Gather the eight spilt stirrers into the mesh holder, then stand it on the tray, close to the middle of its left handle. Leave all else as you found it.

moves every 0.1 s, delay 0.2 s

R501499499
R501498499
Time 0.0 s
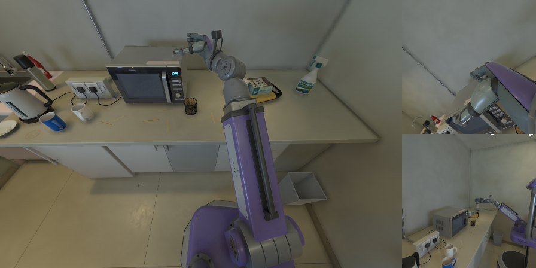C551 R485545391405505532531488594093t515490622i521603619m504605623r487605619l472601598e529564329

R501495500e500496501
R501491500e500492501
R501486500e500487500
R501482499e501483500
R502478499e500479500
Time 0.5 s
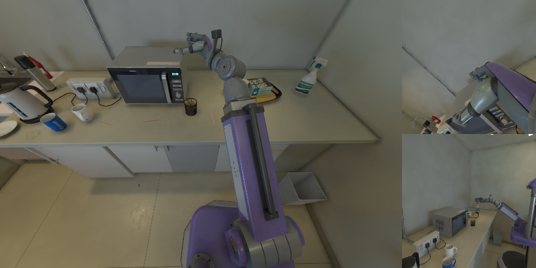C551 R485543391405505532531488594093t515490622i521603619m504605623r487605619l472601598e529562329

R502475499e500476500
R501475499e500476500
R501475499e500476500
R501475500e499475500
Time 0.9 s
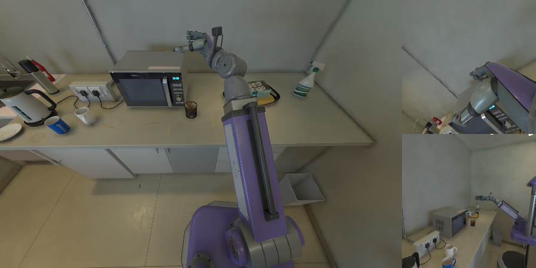C552 R484539392405505532531488594093t515490622i521603619m504605623r487605619l472601598e528557330

R501474500e501475501
R501475500e499475500
R501475499e500476500
R502476499e500477500
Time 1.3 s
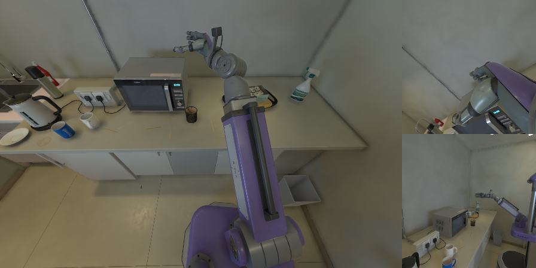C552 R484543391406505533532488594093t515490622i521603619m504605623r487605619l472601598e527562329

R502474499e500475500
R501473499e501475501
R501475499e500476500
R501478500e500479501
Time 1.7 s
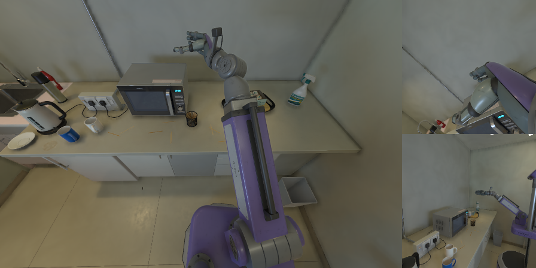C552 R484542392406505532532488594093t515490622i521603619m504605623r487605619l472601598e528561330

R502477500e500477500
R501475500e499475500
R501474499e500475500
R501474499e500475500
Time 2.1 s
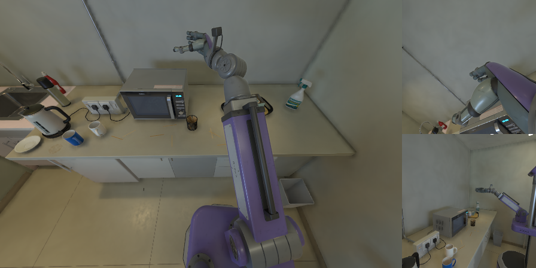C552 R484540393406505533532488594093t515490622i521603619m504605623r487605619l472601598e527559330

R502475499e500476500
R502474499e500475500
R501474499e499475500
R501474499e500475500
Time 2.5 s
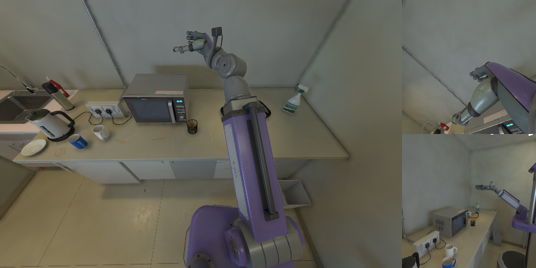C552 R486540392405505532531488594093t515490622i521603619m504605623r487605619l472601598e529558330

R501475500e499475500
R502474500e500475501
R502474499e500475500
R502475499e500476500
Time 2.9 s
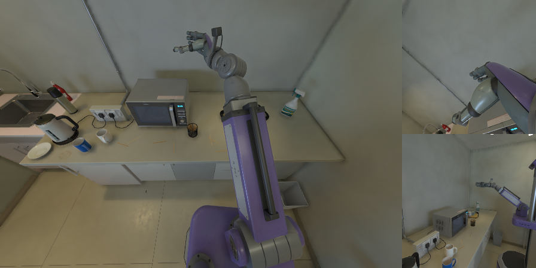C551 R484538391405505532531488594093t515490622i521603619m504605623r487605619l472601598e528556329

R501475499e500476500
R501476500e500477501
R501480499e499480499
R501485499e500485499
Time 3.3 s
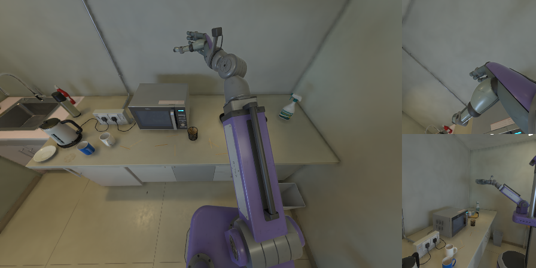C552 R484542390405505532532488594093t515490622i521603619m504605623r487605619l472601598e527561328

R502490499e500490499
R502494500
hold
R501498499
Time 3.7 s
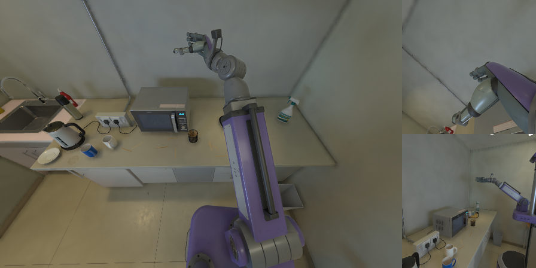C551 R482543391406505532532488594093t515490622i521603619m504605623r487605619l472601598e526562329

hold
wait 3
Ri499500500m500493501r500498501
Ri497500500m500469498r500479503l500492504
Ri495500500m501449485r500454495l502470507
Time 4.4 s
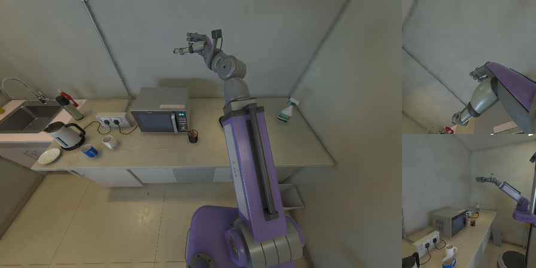C551 R482544391405505532532488594093t515490622i521603619m504604623r487605620l472601598e526563329

Rm502445472r503435471l507443493
Ri497500500m502462471r504449461l510441473
Rr503473468
Rm501493491r502492484l504484476
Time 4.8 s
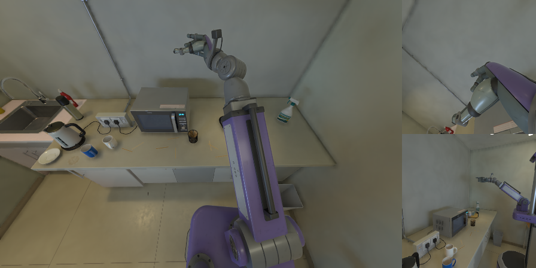C551 R482544391405505532532488594069t515490622i516603619m505545600r490541599l477548596e526563329

Rm500496493r500498495l502497492
R501500500t500502500i500498501m500498494r500497493l501499494
R500504501501498499500t500506500i500495502r500498494
R499510502502496497500t500509500i500492502
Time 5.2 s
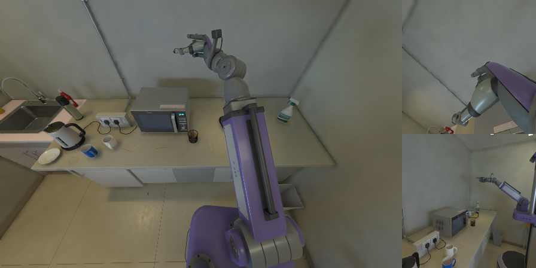C551 R482544391406505532532488594065t515490622i516603619m506537590r491533583l481533574e526563329

R497520505504493493500t500511500i500491502
R495528506506490490500t500510498i499491500
R493534506507488489500t500511492i499491495
R493538504508487488500t500511487i500491490
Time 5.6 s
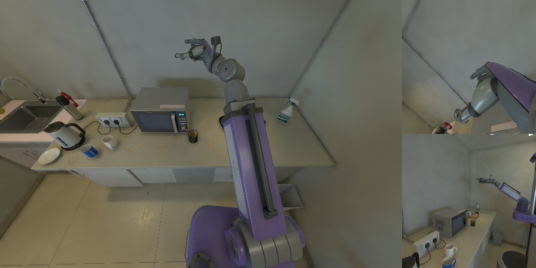C551 R480551393404511524522481596048t515502622i516593621m506537587r491531579l482532571e527568334

R493539501508487487500t500509487i501490486
R493539500508486486500t501509490i502490488
R493539500508486487500t501509494i501490493
R492539501508486487500t501510496i501490497
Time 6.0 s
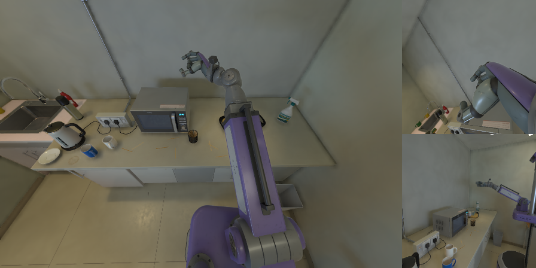C551 R477568393404526509500469595029t516515608i516580608m506537587r491531579l482532571e529577341

R492539502508486486500t501510498i501490500
R492539503508486486500t501511499i501490499
R492539504507487486500t500502499i500497499m500499499l501500500
R491539503507487487500t501507497i502492496m500498496r500499496l501499497
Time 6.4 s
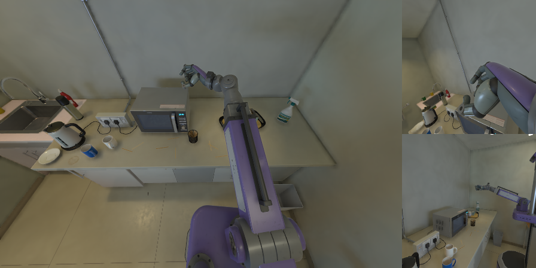C551 R473584394410543495476461589011t517527604i517568605m506537587r491531579l482532571e530585350

R491539503508486487500t500496500i500498500m500499500r500500499l501500500
R491539503508486487500t500500501i500498501m500500501
R491538503508486486500t500501501l500501502
R491538502508487486500m500501501
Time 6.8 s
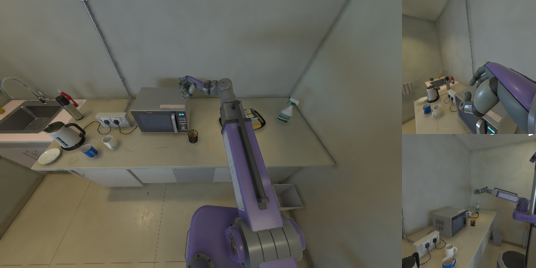C551 R469601395421559484453458578006t517528604i518564604m506535586r491531578l482532569e527592359

R491538502508487487500t501504498i501495498
R491539502508487487500t501509496i502489494m500499497r500499496l501499497
R490539502508486486500t500502500i500498499m500501500r500500499l501500500
R490539502508486486500t499499502i499504502m500500501l500500501
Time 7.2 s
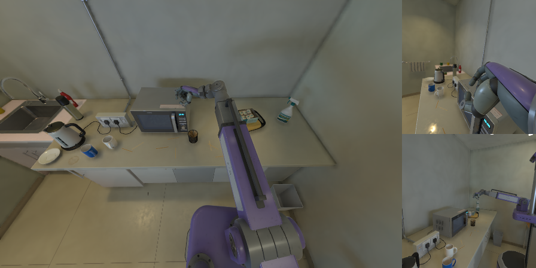C551 R466615396434572479435460565002t518532603i518562604m506536586r491532578l482532570e524596366

R490539502508486487500m500501502r500500501
R491539501508487487500t500497501
R490539501508487487500
R490538501508487487500
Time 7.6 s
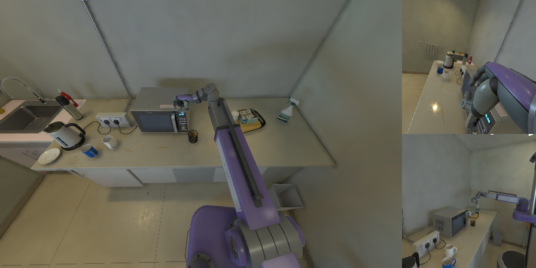C551 R462635397456587477416469544002t517533604i518563605m506536587r491531578l481532570e515604375

R490539501508486487500
R491539501508486486500
R491539501508487487500
R490540500508487487500
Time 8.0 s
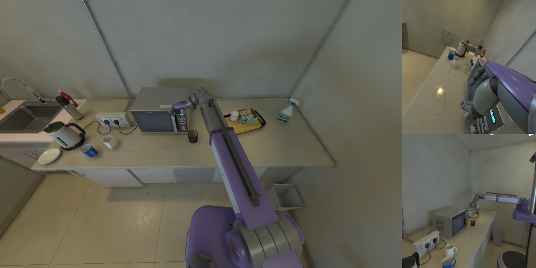C551 R459651398476595480405481525003t518532604i518563605m506536587r491531578l481532570e505611380

R490540500508486487500
R490540500508486487500
R490540500508487487500
R491540500508487487500
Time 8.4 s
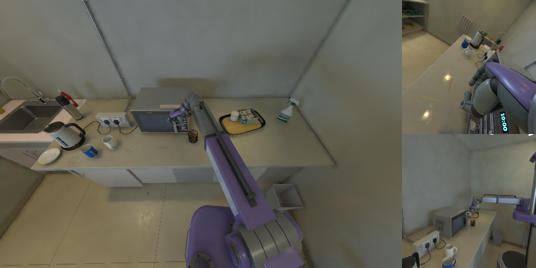C551 R455668399497599488400497505003t518532604i518563605m506536587r491531578l481532570e494619383

R492536500508488488500
R493533500507489489500
R496523500505492492500
R498514499503495495500
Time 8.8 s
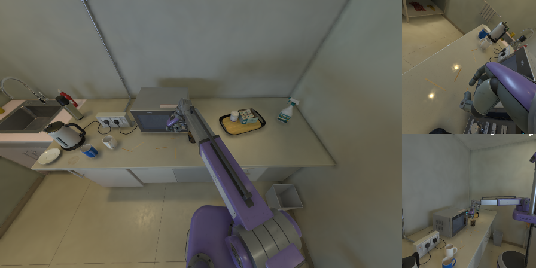C551 R452682399513599498401513490003t518532604i518563605m506536587r491531578l481532570e485626384

R500505499
R500500499501499500500
hold
hold
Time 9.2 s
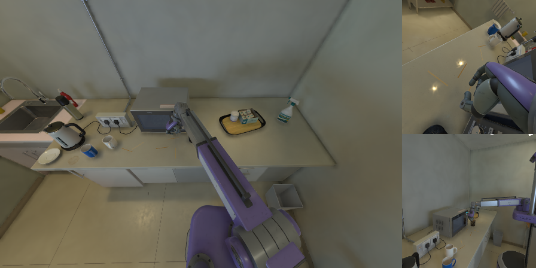C551 R452687400519598503403519485003t518532604i518563605m506536587r491531578l481532570e480631384

R501499499
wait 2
R502498498
hold
R502498499
hold
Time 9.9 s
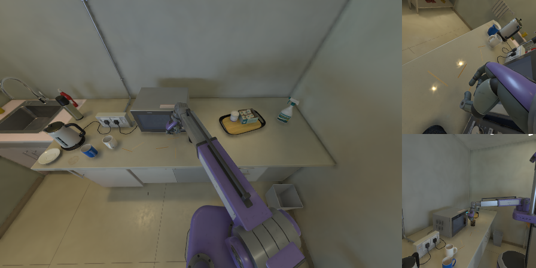C551 R452687399519598503403519484003t518532604i518563605m506536587r491531578l481532570e480631383

hold
R501500499
R501505498
R501513497500501500500
R501526495
R502538494500502500500
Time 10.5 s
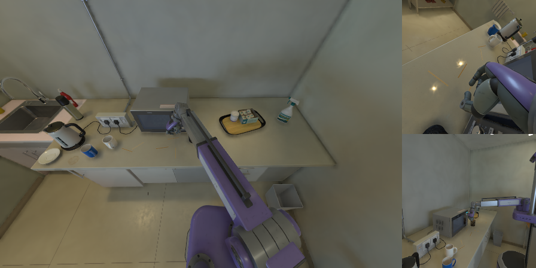C551 R452689399519598503403519485003t518532604i518563605m506536587r491531578l481532570e480633383

R502544494500502500500
R502544495501502500500
R501534496501502500500
R501522497
